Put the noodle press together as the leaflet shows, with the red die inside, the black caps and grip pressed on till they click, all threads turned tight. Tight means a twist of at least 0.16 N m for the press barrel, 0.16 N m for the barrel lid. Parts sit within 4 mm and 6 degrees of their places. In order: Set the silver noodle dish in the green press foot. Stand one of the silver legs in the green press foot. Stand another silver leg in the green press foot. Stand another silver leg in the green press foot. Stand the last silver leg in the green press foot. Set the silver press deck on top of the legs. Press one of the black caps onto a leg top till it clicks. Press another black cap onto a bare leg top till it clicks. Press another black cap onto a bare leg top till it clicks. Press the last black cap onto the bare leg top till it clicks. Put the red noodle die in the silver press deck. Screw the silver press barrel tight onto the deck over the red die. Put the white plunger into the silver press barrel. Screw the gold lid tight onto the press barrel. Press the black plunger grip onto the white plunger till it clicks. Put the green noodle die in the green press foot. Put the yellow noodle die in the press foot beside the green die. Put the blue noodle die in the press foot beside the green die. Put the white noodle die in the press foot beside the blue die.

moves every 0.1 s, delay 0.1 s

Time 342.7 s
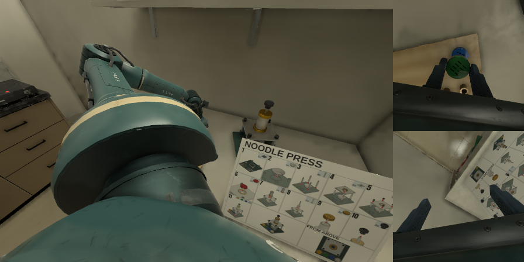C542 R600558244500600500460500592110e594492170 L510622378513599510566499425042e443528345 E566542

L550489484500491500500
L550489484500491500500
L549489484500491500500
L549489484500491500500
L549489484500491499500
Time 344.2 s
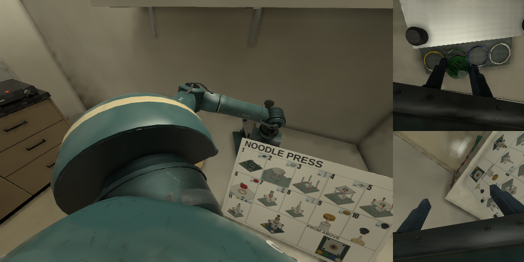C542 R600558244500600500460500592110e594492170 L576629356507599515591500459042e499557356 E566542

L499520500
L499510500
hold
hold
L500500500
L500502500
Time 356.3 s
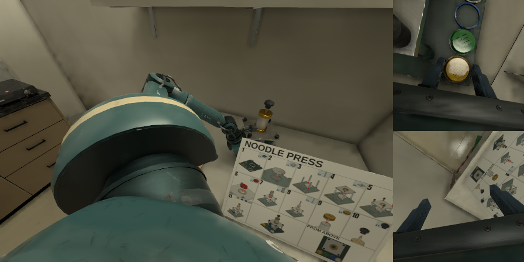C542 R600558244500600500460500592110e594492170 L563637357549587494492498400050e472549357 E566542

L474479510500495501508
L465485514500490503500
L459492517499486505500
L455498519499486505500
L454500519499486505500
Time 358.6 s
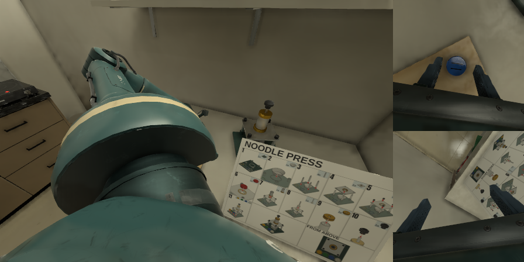C542 R600558244500600500460500592110e594492170 L510633378531594514544499410058e443530346 E566542

hold
L500509500
L500517500
L499518500
L499514500500501500500
L499508500
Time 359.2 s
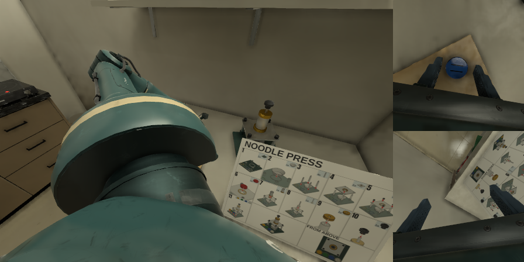C542 R600558244500600500460500592110e594492170 L510639378531594514544499410058e446532348 E566542

hold
hold
L500500500500500500460
L500500500500500500460
L500500500500500500460
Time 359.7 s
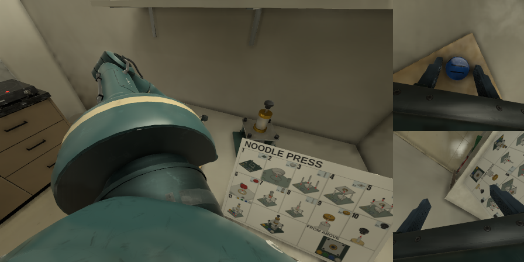C542 R600558244500600500460500592110e594492170 L510641378531594514543499410053e447533349 E566542

L500500500500500500460
L500500500500500500490
L500500500500500500490
L500500500500500500490
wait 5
Le495505498
hold
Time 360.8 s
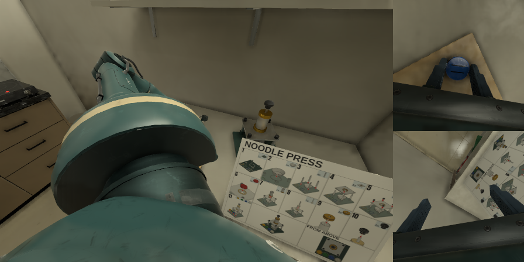C542 R600558244500600500460500592110e594492170 L510641378531594514543499410042e447533349 E566542

Le494507497
Le493507497
Le493508497
Re501499500 Le494508496
Le494509496
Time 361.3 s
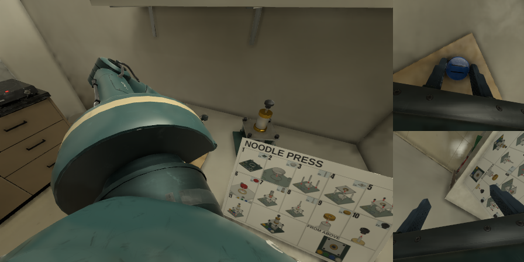C542 R600558244500600500460500592110e594492170 L510640378531594514543499410042e444536347 E566542

Re501502500 Le494510496
Le493511494
Le493511494
Le492513493
L500500500499499500500e493515493
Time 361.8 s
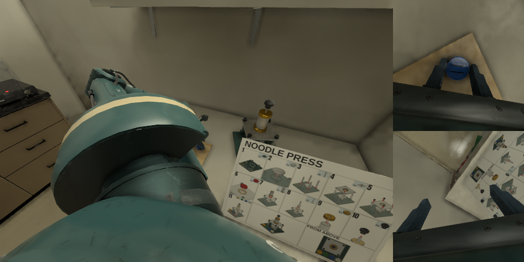C542 R600558244500600500460500592110e595492170 L510641378531594514543499410042e440542344 E566542

Le492515492
L500501499500500500500
Le497505497
hold
hold
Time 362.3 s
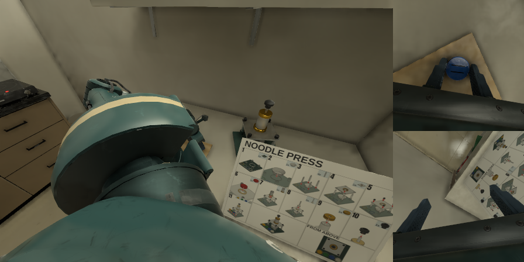C542 R600558244500600500460500592110e595492170 L510640378531594514543499410042e437548341 E566542

L500490500
L500478500e494492496
L502465500e492486495
L506457498e492489494
L514454496500498500500e495495496
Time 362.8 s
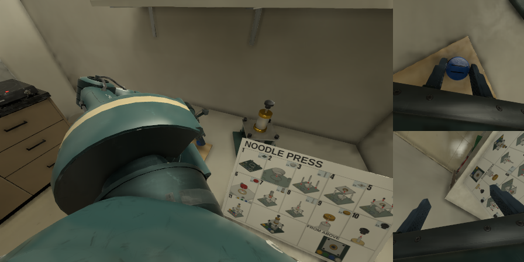C542 R600558244500600500460500592110e595492170 L511630378531594514543499410042e435545339 E566542

L523457494500497500500e502499502
L533464491500494500500
L541472489500491500500
L545480488500490500500
L547485488500490500500
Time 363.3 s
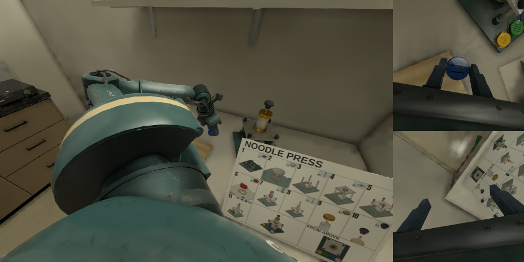C542 R600558244500600500460500592110e595492170 L527610373529594517553499415042e438543342 E566542

L548487487500491500500
L549487487500491499500
L548488487500491499500
L548488487500491500500
L548487486500491500500
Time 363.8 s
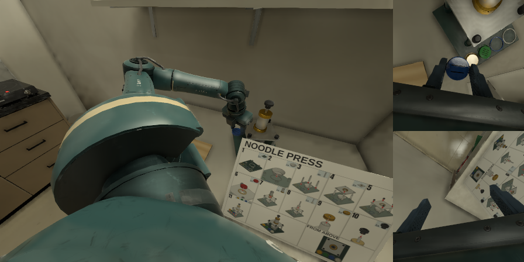C542 R600558244500600500460500592110e595492170 L553603366526594522566499425042e462538355 E566542

L548488486500490500500e553488508
L547489487500490500500e556486503
Re499498500 L548492487500490499500
L545504487500491499500e552496496
L540519488500492500500e549504493
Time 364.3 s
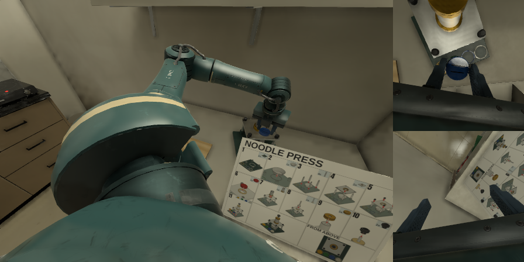C542 R600558244500600500460500592110e594492170 L579598359522594526579499439042e491531359 E566542

L527536492500495500500
L515545497
L505550499
L500550500
L499545500
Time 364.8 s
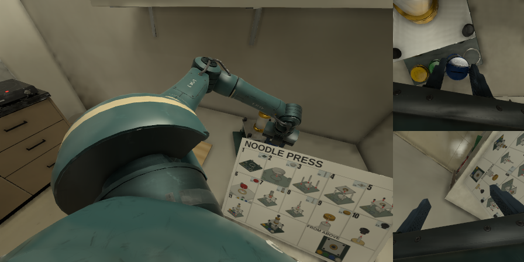C542 R600558244500600500460500592110e594492170 L589619356520594527583499444042e510538355 E566542

L499538500
L499528500e509510496
L499518500
L500508500
L500503500
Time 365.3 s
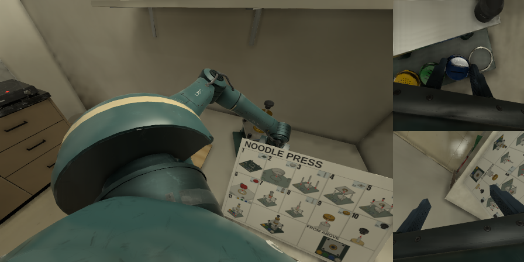C542 R600558244500600500460500592110e594492170 L589636356520594527582499443042e514546354 E566542

hold
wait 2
L500501500
L500503500501500501500
L500505500
L500506500
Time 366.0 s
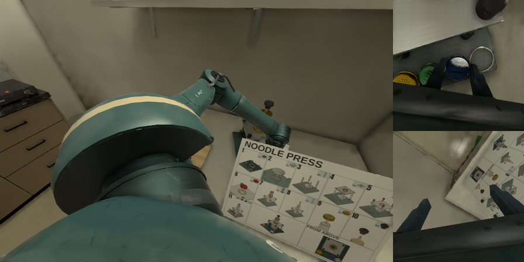C542 R600558244500600500460500592110e594492170 L589637356519594528582500443042e514546353 E566542

L500506500
L500505500
hold
hold
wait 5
L499501500500500500510
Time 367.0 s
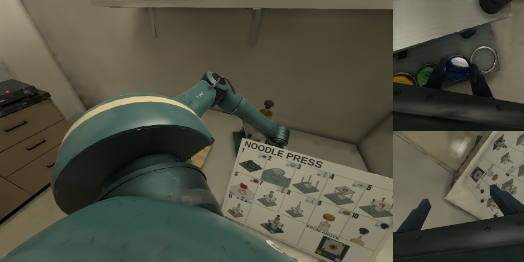C542 R600558244500600500460500592110e594492170 L589639356519594528582500443042e515548353 E566542

L499501500500500500508
hold
hold
hold
hold
L500489500
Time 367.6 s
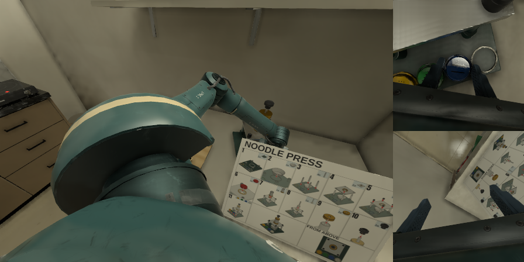C542 R600558244500600500460500592110e594492170 L588639356519594528582500443050e515548353 E566542

L500477500
L501463500
L500454500
L499449500
Re499500500 L496449501e485477505
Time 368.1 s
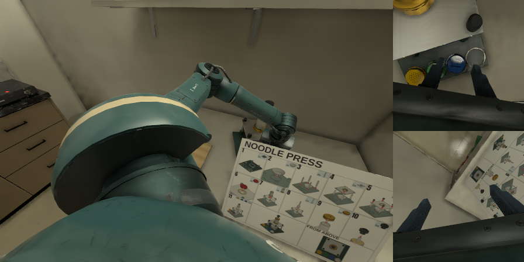C542 R600558244500600500460500592110e594492170 L589622356520594528582500443050e511542355 E566542

L488454505500503500500e477479506
L480461509500508500508
L473473511500517501500
L469486512500526501500
L464497514499530500500
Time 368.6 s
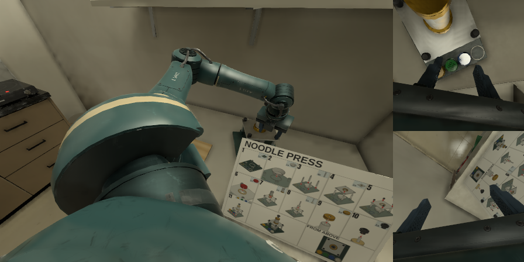C542 R600558244500600500460500592110e594492170 L579601360524594524570500429058e496533358 E566542

L459504514500531500500
L453508509500531501500
L451510501500530501500
L454509494500529500500
L459509490500529500500
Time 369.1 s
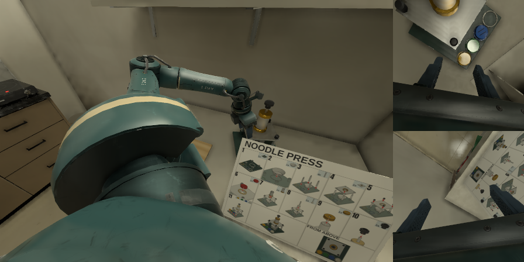C542 R600558244500600500460500592110e594492170 L555604364533594507522500402058e466537356 E566542

L465508487500530501500
L469507486500531501500
L469507484500531501500e476506487
L468507482500531500500e478507487
L468507480500532500500e480507487
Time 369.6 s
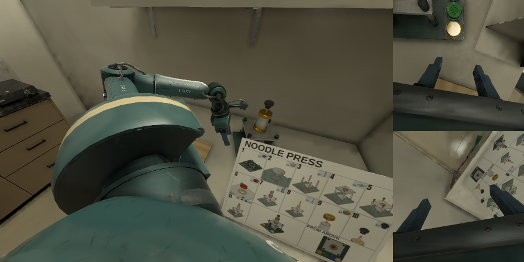C542 R600558244500600500460500592110e594492170 L537608356531594488467500406058e448541349 E566542

L467507479500532501500
L465508477500531501500
L464508475500531500500
L463508475500532500500e482501485
L463508475499532501500e484502486
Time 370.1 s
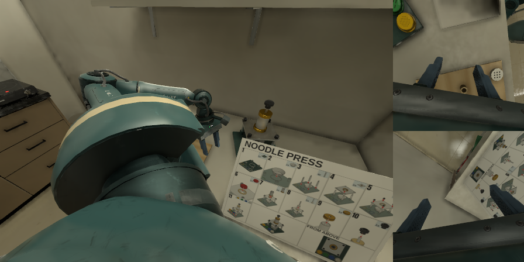C542 R600558244500600500460500592110e594492170 L518612344520594473420500440058e437543341 E566542

L463508475499531501500e484502485
L464508476500531500500
L465510477500531500500
L468512479500531501500
L472515482500529501500e495496495
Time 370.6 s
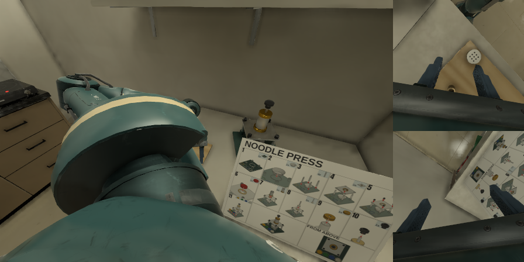C542 R600558244500600500460500592110e594492170 L499617331501594466400499494058e429542333 E566542

L475519485500526501500
L480525488500516500500
L486529491
L492525495
L496518498e511495511
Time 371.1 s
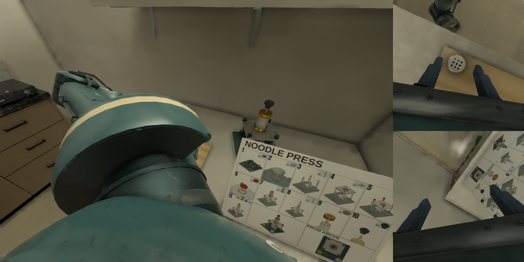C542 R600558244500600500460500592110e594492170 L488629324491594467403499524058e428540333 E566542

L499510500
hold
L501500500500500500500
hold
hold
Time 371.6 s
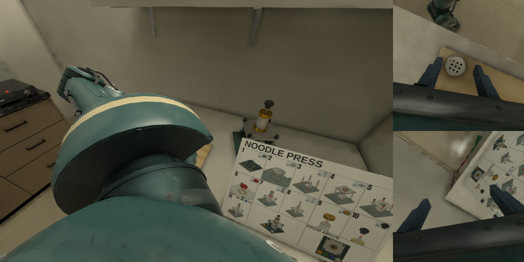C542 R600558244500600500460500592110e594492170 L487633323491594467403499524058e431538336 E566542

L500508500e507498508
L500516500e517495514
L501518501500501500500e519494517
L501515501e517497514
L501509500
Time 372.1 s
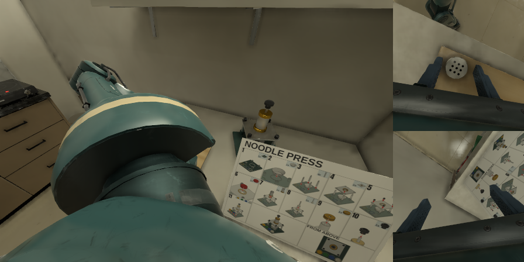C542 R600558244500600500460500592110e594492170 L487639323490594467403499525058e436537341 E566542

hold
hold
L500499500500500500460
L500499500500500500460
L500500500500500500460
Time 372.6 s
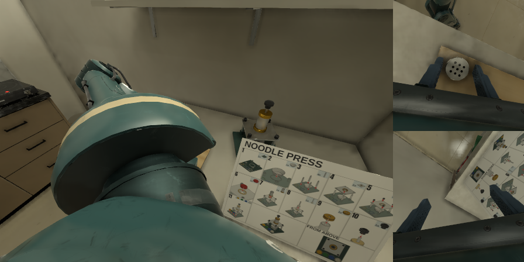C542 R600558244500600500460500592110e594492170 L487640323490594467403499525051e439537343 E566542

L500500500500500500460
L500500500500500500490
L500500500500500500490
L500500500500500500490
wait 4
L500492500
L500483500
L499476500
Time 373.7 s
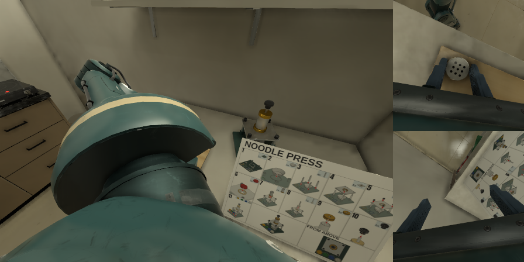C542 R600558244500600500460500592110e594492170 L488639323490594467403499525042e438536342 E566542

L499472500
L500475500
L500482500
L500491500
hold
